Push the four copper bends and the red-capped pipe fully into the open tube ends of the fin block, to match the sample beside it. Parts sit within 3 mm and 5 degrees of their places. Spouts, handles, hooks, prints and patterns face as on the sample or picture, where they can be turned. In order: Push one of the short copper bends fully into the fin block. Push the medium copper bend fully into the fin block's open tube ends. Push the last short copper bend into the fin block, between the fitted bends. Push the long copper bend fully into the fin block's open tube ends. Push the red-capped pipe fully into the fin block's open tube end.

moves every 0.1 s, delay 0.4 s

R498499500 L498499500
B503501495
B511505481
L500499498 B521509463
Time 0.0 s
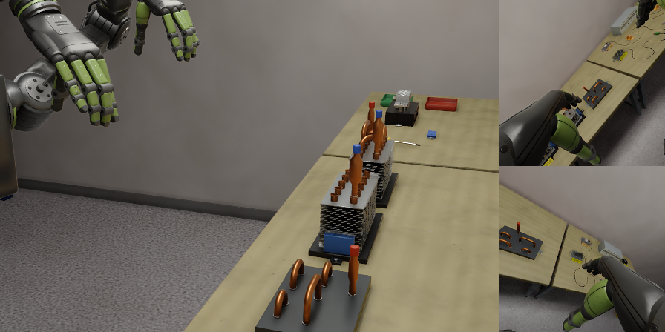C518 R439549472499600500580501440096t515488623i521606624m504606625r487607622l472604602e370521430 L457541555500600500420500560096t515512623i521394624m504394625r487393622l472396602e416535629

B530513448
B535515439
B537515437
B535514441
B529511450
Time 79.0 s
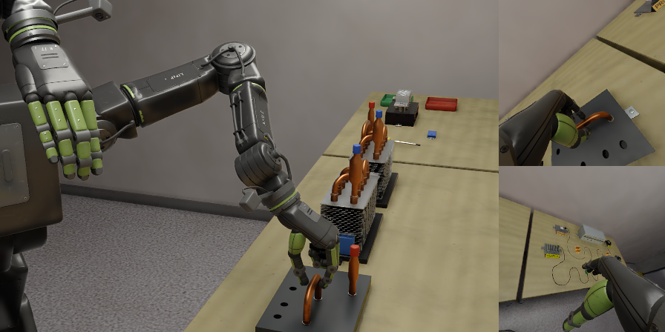C518 R444556437499600500558501419096t515488623i521606624m504606625r487607622l472604602e366527418 L527630491501600499406501533008t515469624i515437625m507456574r490460566l478461559e492550569

Lt500499500i500501500
Lt501495498i501505498m500501499r500500499l501500499
Lt501490496i501509496m500500497r500500497l501500497
Lt501489496i502510496
Lm500500497r500500497
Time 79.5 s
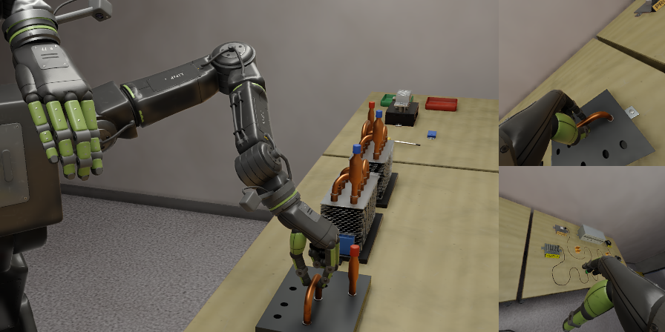C518 R444556437499600500558501419096t515488623i521606624m504606625r487607622l472604602e366527418 L527630491501600499406501533002t515465625i516440626m507456574r490460566l478461559e492550569

Lm500500497r500500497l501500497
Lm500500497
Lm500500497r500500497
Lm500500497r500500497l500500498
L499496500
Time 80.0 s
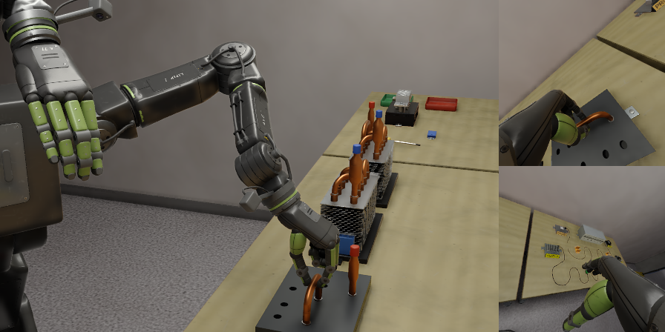C518 R444556437499600500558501419096t515488623i521606624m504606625r487607622l472604602e366527418 L527630491501600499406501533000t515464624i516441625m507456570r490460562l479461556e492550569

L499492500t501491497i501509497m500500497r499499498l500499498
L499486500
L498481501m500500497r499499499l500499499
L498473502i501508498m500499498r500499499l500499499e493491507
L499466504e491488508
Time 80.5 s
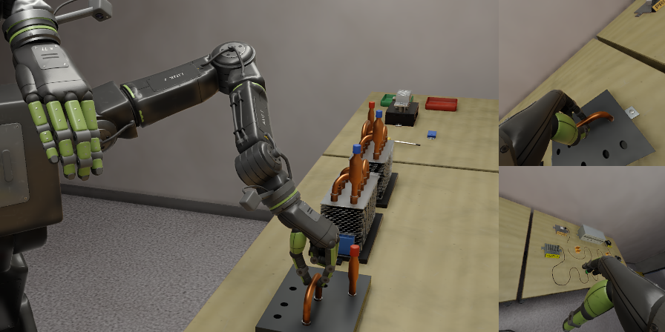C518 R444556437499600500558501419096t515488623i521606624m504606625r487607622l472604602e366527418 L527629491501600499406501533000t515464624i516441625m507456566r491460558l479461553e492550569

L500457509r500499499l500499499e487487514
L502451515t501492498r500499499e483486519
L504450522e480487522
L506453529500500501500e477487523
L508458536r499499499e475489524
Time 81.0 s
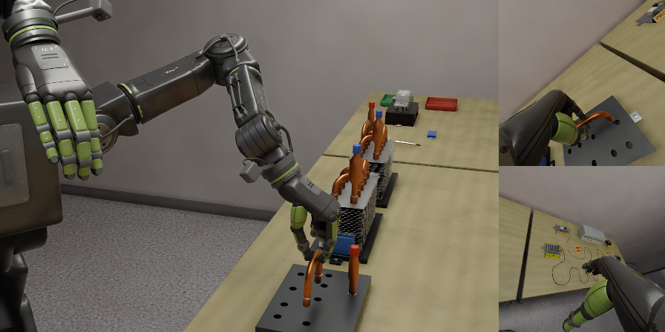C518 R444556437499600500558501419096t515488623i521606624m504606625r487607622l472604602e366527418 L528614493501600499406501533001t515464624i516440625m507455563r490459557l478459551e487545574

L509464540e473491525
L510469544e473494524
L511474547e474496522
L511479550e476500520
L512483551e478502518
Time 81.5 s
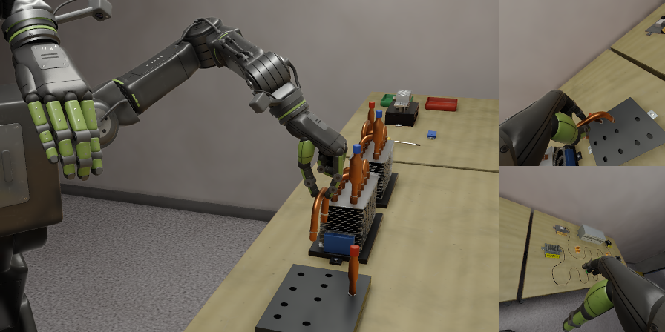C518 R444556437499600500558501419096t515488623i521606624m504606625r487607622l472604602e366527418 L533589512500600499406501534001t515464624i516441625m507455563r490458556l478459551e474538587

L512488552
L512492552
L512496552
L512499552
L512503552
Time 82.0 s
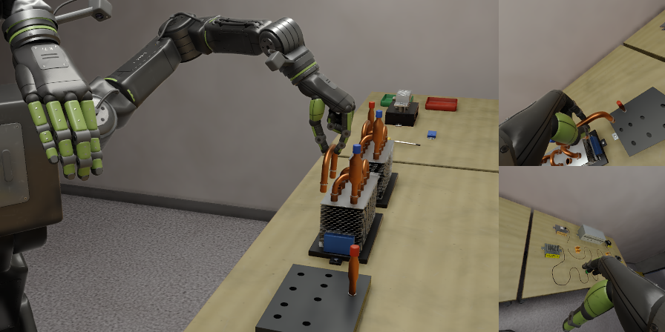C518 R444556437499600500558501419096t515488623i521606624m504606625r487607622l472604602e366527418 L540581536500600499406500534001t515464624i516441625m507455563r489457556l478459551e462539598

L512507552
L512513551
L511518547501499501500
L509523539
L507525530
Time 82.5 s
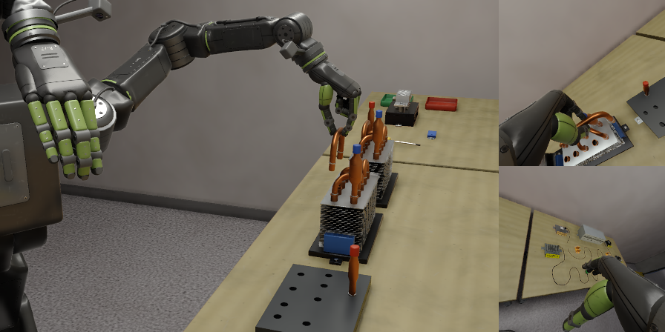C518 R444556437499600500558501419096t515488623i521606624m504606625r487607622l472604602e366527418 L547583564500600500406500534001t515464624i516441625m507455563r489457556l478459551e456545604

L504521517
L501515506
L499507501
hold
L499499500
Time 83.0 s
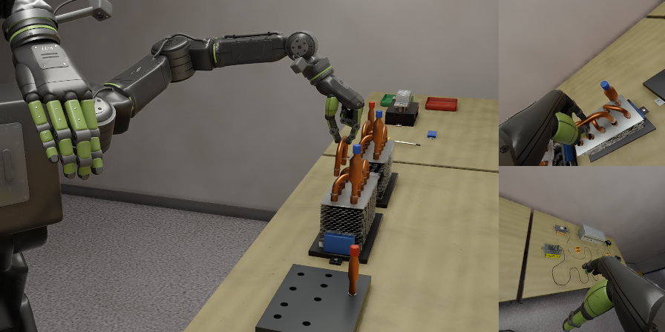C518 R444556438499600500558501419096t515488623i521606624m504606625r487607622l472604602e366527418 L553595583499600500406499533001t515464624i516441625m507455563r489457556l478459551e457552607

hold
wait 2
L498499499500500499500
L498500498499500498500e497499501
L499502498499501496500
L499504498499501495500
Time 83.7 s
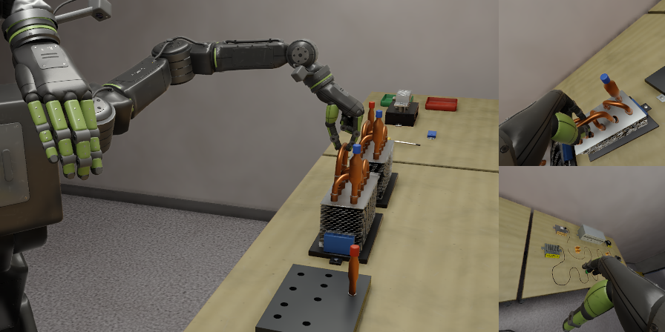C518 R444556438499600500558501419096t515488623i521606624m504606625r487607622l472604602e366527418 L553597583499600500406499533001t515464624i516441625m507455563r489457556l478459551e457553607

L498504499
L498502499
L499502499
L499502499
L499502499
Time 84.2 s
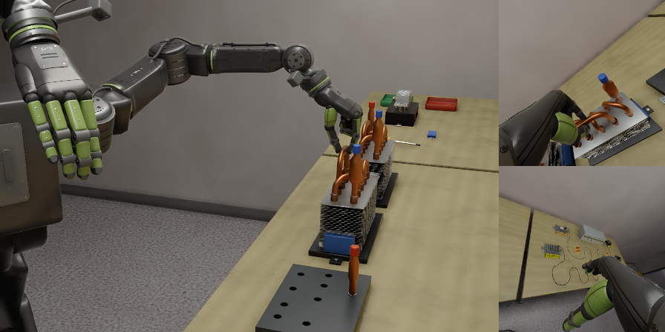C518 R444556438499600500558501419096t515488623i521606624m504606625r487607622l472604602e366527418 L553599583505600499406505534001t515464624i516441625m507455563r489457556l478459551e454553608

L499501500
L499500500
hold
hold
Lt500492498i501510497r500499500
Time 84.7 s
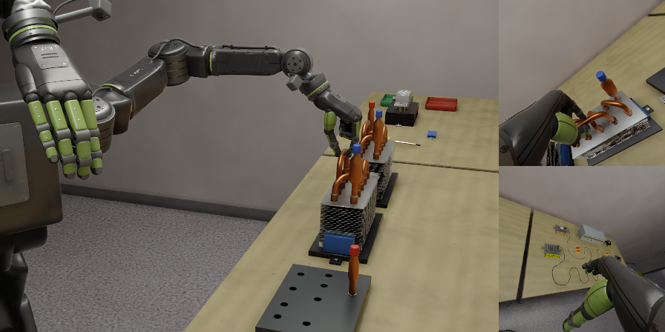C518 R444556437499600500558501419096t515488623i521606624m504606625r487607622l472604602e366527418 L553601583505600499406505534001t515464624i516441625m507455563r489457556l478459551e454554608

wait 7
Li502509497
Lt500496499i501504499
Lt500501500i500499500
Lt500503500i499498500
L499499499t500504500i499497500
L499498499
Lt500503500m500500501
Lm500499504r500500503l501502503
Lm500501506r500502506l501502505
L499497499m500503506r500501504l500501504
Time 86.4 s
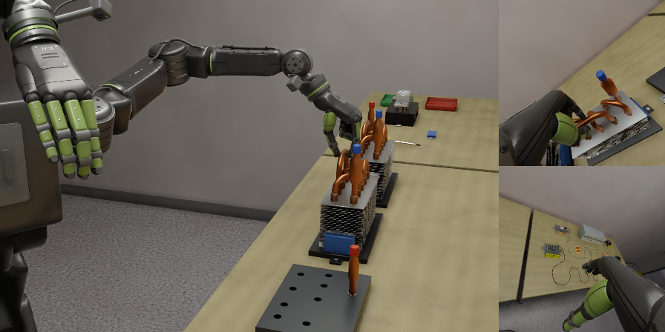C518 R444556438499600500558501419096t515488623i521606624m504606625r487607622l472604602e366527418 L553601583504600499406505534006t515468624i515438625m507455563r490457556l478459551e454554608

L499496500m499501506r500502505l500501502
L499494500m499499504r500501504l500500502
L499492499501500501500t500499500i500502500m499499504r500501504l501500504
L500491498501500502500t500495500i501505500m500500503r500501503
L501491498501500503500i501505500
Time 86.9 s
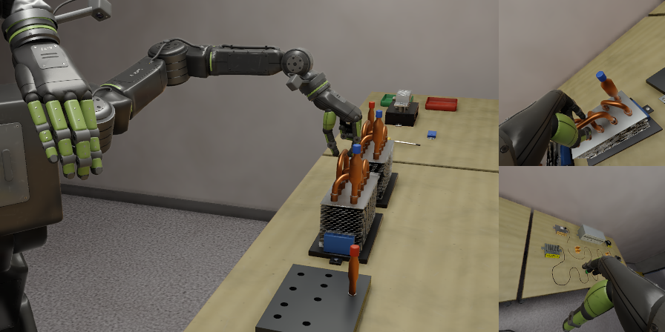C518 R444556437499600500558501419096t515488623i521606624m504606625r487607622l472604602e366527418 L553600583505600499406505534007t515469624i515437625m507457570r490458561l478460555e454554608

Lt500495500i501506500r500500501l500500501
Lt500496500i500505500
L499500500t500496500i500505500
L499501500t500496500i501506500
L499502499t500496500
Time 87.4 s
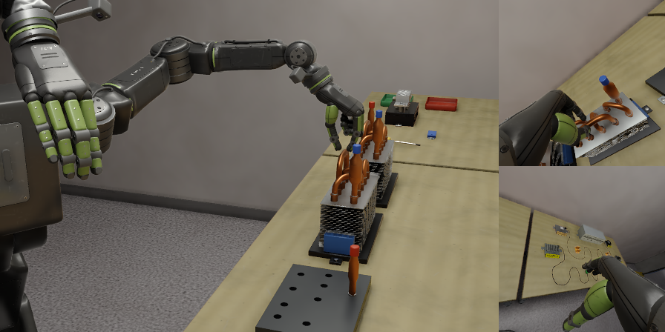C518 R444556437499600500558501419096t515488623i521606624m504606625r487607622l472604602e366527418 L553597582501600500406501534000t515465624i516442626m506456574r490460566l479461559e456552607

L499503499t500496500
L499503499t500495498i500506498m500500499r500500499
L499505500t500492497i501509497m500500497r500500497l501500498
L499507500
L499509500m500500497r500500497l501500497
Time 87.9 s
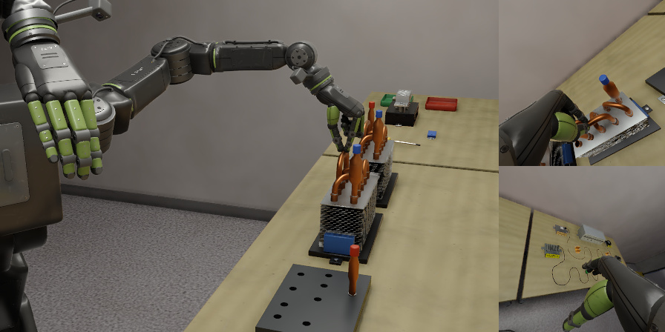C518 R444556438499600500558501419096t515488623i521606624m504606625r487607622l472604602e366527418 L554598582501600500406501534000t515460625i517448626m506456574r490460566l478461559e456553607

L499514500m500500497r500500497
L499519500m500500497l500500498
L500517500t501491498i501509497m500500497r500499498l500499498
L499520500t501492498i501508497r500499498
L500522500
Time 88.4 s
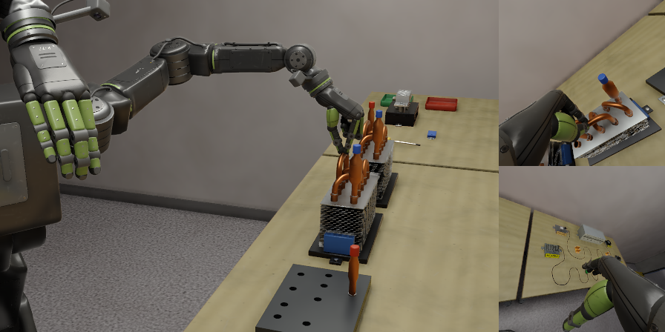C518 R444555437499600500558501419096t515488623i521606624m504606625r487607622l472604602e366527418 L553601582502600500406502534000t515460624i517449626m506456570r490460562l479461557e456554607

L501524500r500499499
hold
hold
L500518500
L500511500
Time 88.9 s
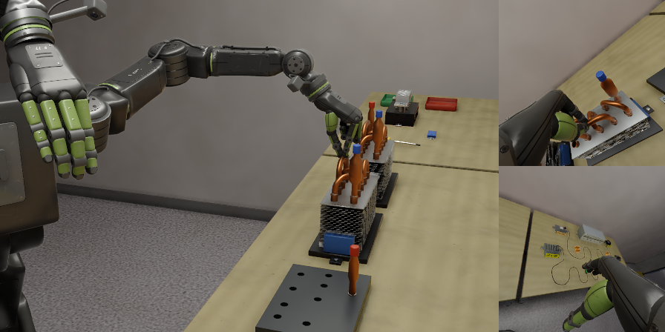C518 R443555437500600500558501419096t515488623i521606624m504606625r487607622l472604602e366527418 L553601582504600499406505533000t514460624i517449625m506456567r490459560l479460555e456555608

L500502500t501496499i500503499m500500502r500500501l500500501
L500492500i500502499r500500502
L499487500t501498499i500498500m500500503l500500502
L497485499t501504500i499492501m500500504r500500502l501501503
L496489498t501508500i498484502m500500505r500500502l501502503
Lt500508500i498487500l500501503
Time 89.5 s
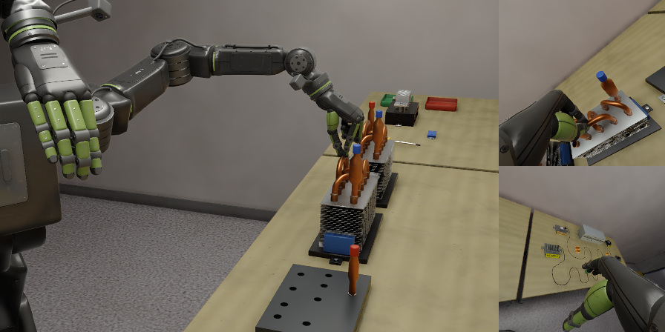C518 R445556438499600500558501419096t515488623i521606624m504606625r487607622l472604602e366527418 L554599583501600500406501534000t515461625i517450625m506456569r490459561l478460555e457554607

Lr500500502
hold
Li500498499r500500502
Lr500501501
L497495498t500503500i500496500r500501501
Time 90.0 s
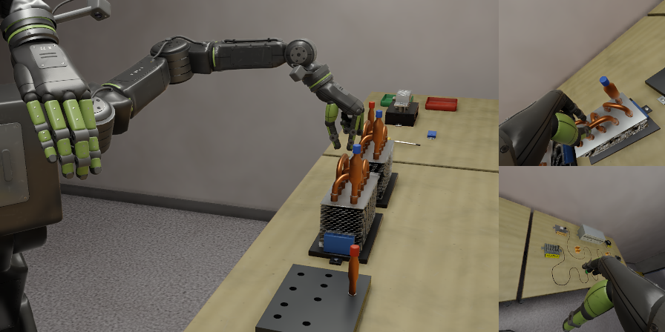C518 R444555437499600500558501419096t515488623i521606624m504606625r487607622l472604602e366527418 L553596582501600500406501534007t515469625i515438626m506456574r490459564l478461559e456553607

L496488496
L491484488500501500500
L482483477500502500500
L477486466500504500500
L476491457500505500500
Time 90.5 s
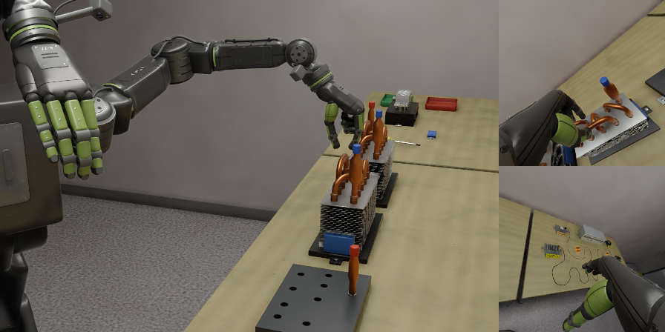C518 R444555438499600500558501419096t515488623i521606624m504606625r487607622l472604602e366527418 L553594582501600500406501534011t515472625i515435625m506456574r490460566l478461559e456552607

L479496452500506500500
L483500451499507501500
L487504450499507501500
L491507449500507500500
L495508448500507500500
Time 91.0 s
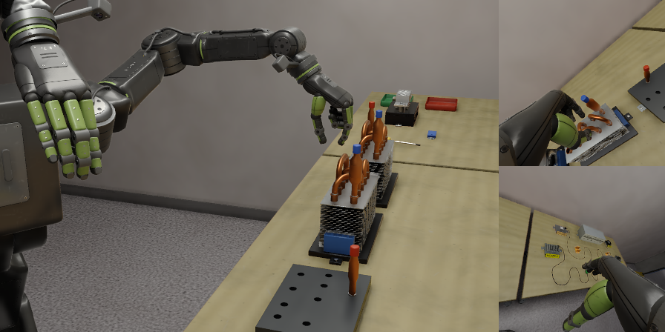C518 R444555437499600500558501419096t515488623i521606624m504606625r487607622l472604602e366527418 L542589563502600500409501541013t515473625i515434625m506456574r490460566l478461559e452547607

L499510448500507500500
L503513449500507500500
L506516451499507500500
L510519454499507500500
L513522457500506500500
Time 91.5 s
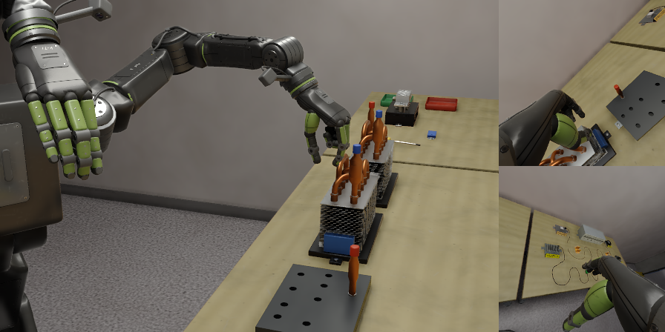C518 R444556437499600500558501419096t515488623i521606624m504606625r487607622l472604602e366527418 L538593536501600500415501552013t515473625i515433625m506456574r490460566l478461559e462547602

L514525461500505500500
L514528468500504500500
L510527478
L505521489
L501511497
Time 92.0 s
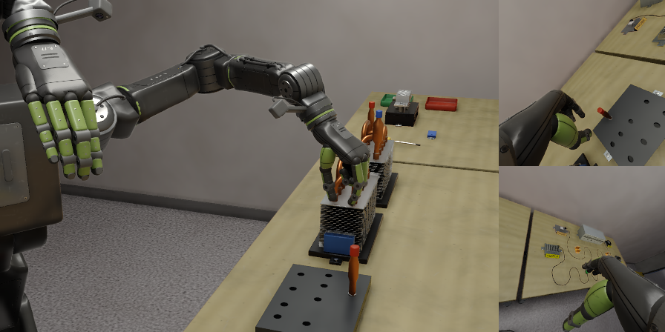C518 R444556437499600500558501419096t515488623i521606624m504606625r487607622l472604602e366527418 L543605512500600500422500562013t515473625i515433625m506456574r490460566l478461559e481559590

L499504500
hold
hold
hold
L498506499500500499500
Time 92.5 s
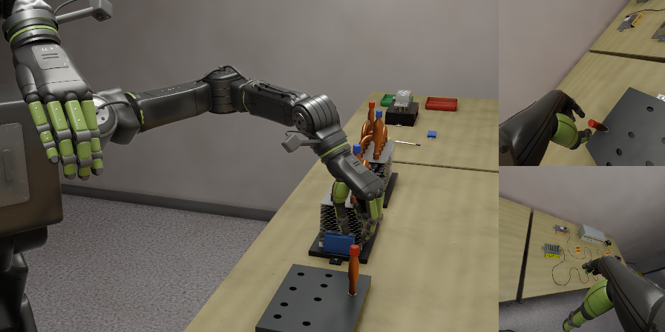C518 R444555437499600500558501419096t515488623i521606624m504606625r487607622l472604602e366527418 L547614505500600500423501563013t515473625i515433625m506456574r490460566l478461559e486565585

L498513498
L498514498500501499500
L499510499
L499506500
L499503501
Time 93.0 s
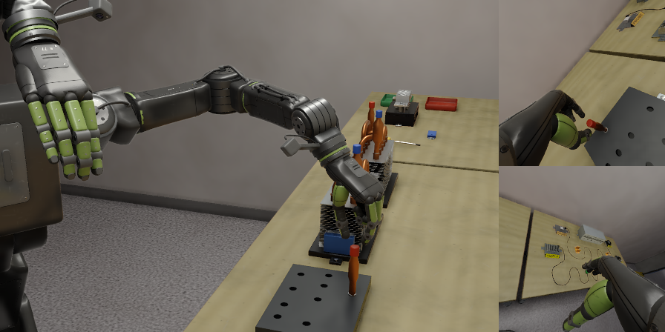C518 R444556437499600500558501419096t515488623i521606624m504606625r487607622l472604602e366527418 L547617505501600500423501564013t515473625i515433625m506456574r490460566l478461559e486565585

hold
hold
Lt500493500i500504500
hold
Li500504500
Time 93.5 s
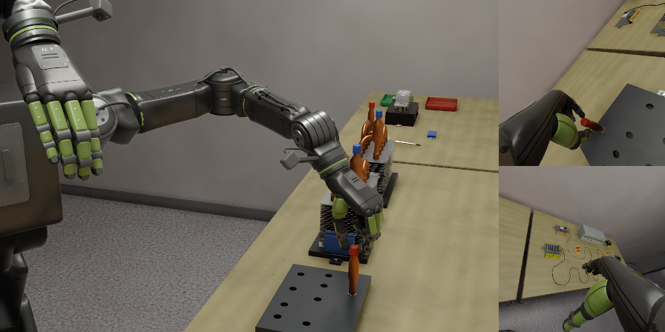C518 R444556437499600500558501419096t515488623i521606624m504606625r487607622l472604602e366527418 L547621504501600499423501564013t515473625i515433625m506456574r490460566l478461559e486566585

Lt500494500i500505500
Lt500495500
L498499500t500497499i500502499
Lt501493497i501506498m500500498r500500499l501500499
Lt502489495i502511496m500500497r500500497l501500497
Lt501489496
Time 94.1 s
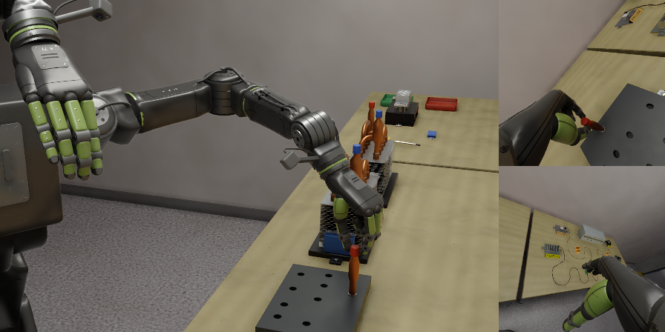C518 R444556437499600500558501419096t515488623i521606624m504606625r487607622l472604602e366527418 L547621504501600499423501564004t515466625i515438626m506456574r490460566l478461559e486566585

Lt501489497i502511497m500500497r500500497
Lt501489497m500500497r500500497l501500498
Lm500500497l501499498
Lm500500497r500500497l500500498
Lm500500497r500500497l500500498
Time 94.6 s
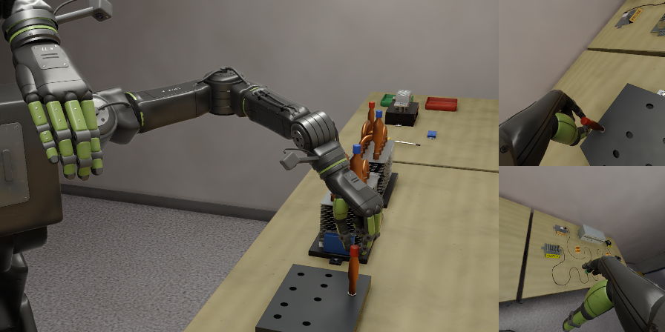C518 R444556437499600500558501419096t515488623i521606624m504606625r487607622l472604602e366527418 L547621504501600499423501564002t515464624i516438625m506456572r490460563l479461557e486566585

hold
L499497500m500500497r499499498l500499498
L499494500
L498489500
L498484500t501490497i501510497m500499498r500499499l500499499
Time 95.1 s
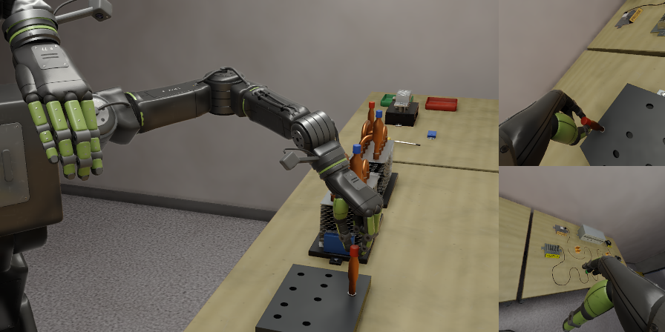C518 R444556437499600500558501419096t515488623i521606624m504606625r487607622l472604602e366527418 L547621504501600499423501564002t515464624i516438625m507456567r491460558l479461553e486566585

L500477502m500499498
L503470507500499500500r500499499l500499499
L509466516500498500500r500499499l500499499
L515463527499497500500
L518464536499496500500
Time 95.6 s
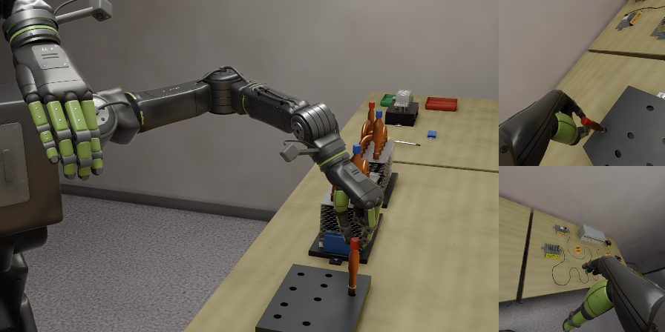C518 R444556437499600500558501419096t515488623i521606624m504606625r487607622l472604602e366527418 L547615505501600499423502564003t515464624i516438625m507455563r490459557l478459552e486565585

L519467542500495500500
L517471545500495500500
L516473547500494500500
L514476549500494500500
L511479550500494500500
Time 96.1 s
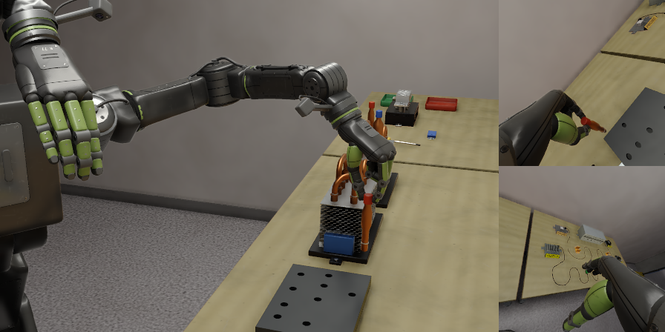C518 R444556437499600500558501419096t515488623i521606624m504606625r487607622l472604602e366527418 L556597520501600499419502559003t515464624i515438625m507455563r490458556l478458551e483561588

L509480552501494500500
L506482553501494500500
L503484554500494499500
L500487555500494499500
L497489555500494500500
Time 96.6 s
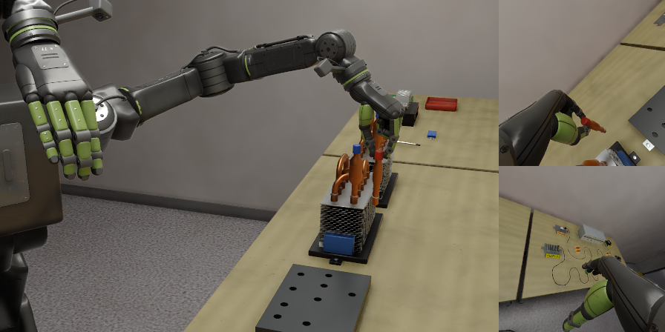C518 R444556437499600500558501419096t515488623i521606624m504606625r487607622l472604602e366527418 L565586547501600499413501550003t515464624i515438625m507455563r490458556l478458551e478556592

L494492555501494500500
L491495555501494500500
L488499555500495500500
L486506550500496500500
L485513543501497500500
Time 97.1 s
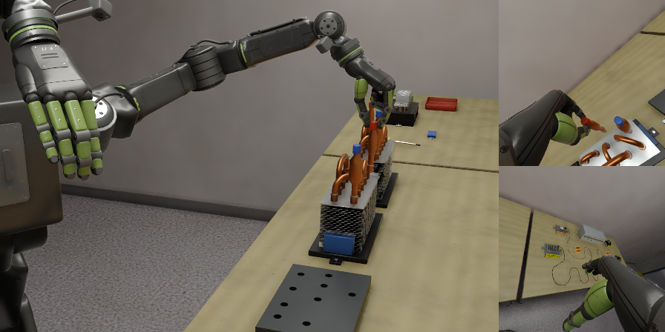C518 R444556437499600500558501419096t515488623i521606624m504606625r487607622l472604602e366527418 L566580579501600500408501539003t515464624i515438625m507455563r490458556l478458551e472554597

L488516530
L492516515
L496511505
L498504500
L499500499
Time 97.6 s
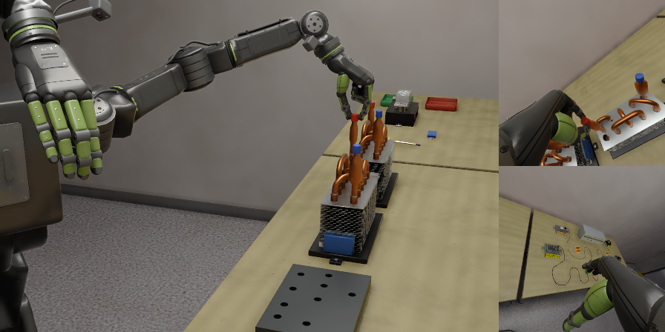C518 R444555438499600500558501419096t515488623i521606624m504606625r487607622l472604602e366527418 L560586602501600500406501534003t515464624i515438625m507455563r490458556l478458551e466557603

hold
hold
hold
hold
hold
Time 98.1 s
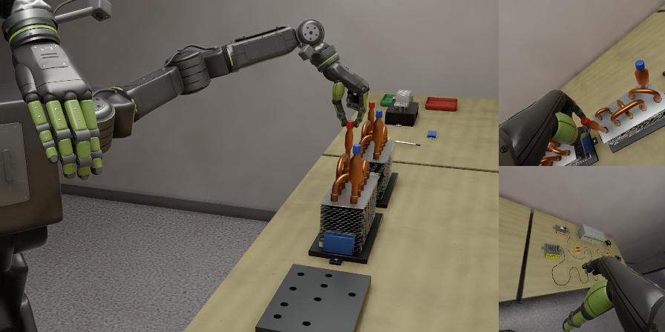C518 R444556437499600500558501419096t515488623i521606624m504606625r487607622l472604602e366527418 L560588603501600500406501534003t515464624i515438625m507455563r490458556l478458551e465558604

L498498498
hold
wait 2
L499500500499500499500
L500502500499500498500
L500503500499500497500
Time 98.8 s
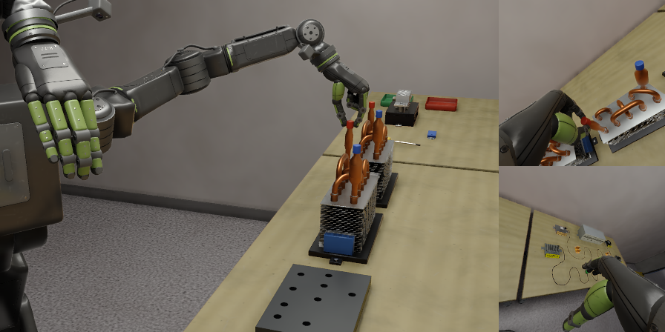C518 R444556437499600500558501419096t515488623i521606624m504606625r487607622l472604602e366527418 L560588602501600500406501534003t515464624i515438625m507455563r490458556l478458551e465558604

L499503500t501491498r500499500
L498502500
L499502500e500497499
L499502499e500497499
L499499499e502501499
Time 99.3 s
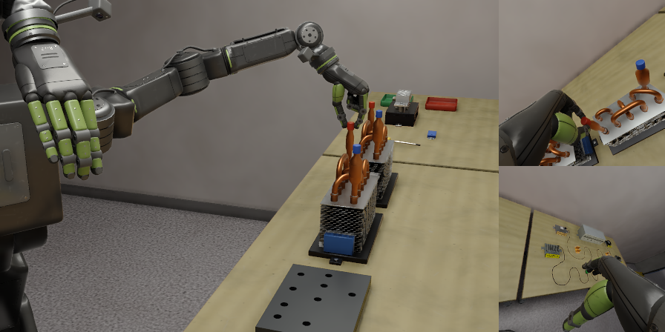C518 R444556438499600500558501419096t515488623i521606624m504606625r487607622l472604602e366527418 L560590603504600499406504534003t515464624i515438625m507455563r490458556l478458551e463560605

L499498499
hold
hold
hold
hold
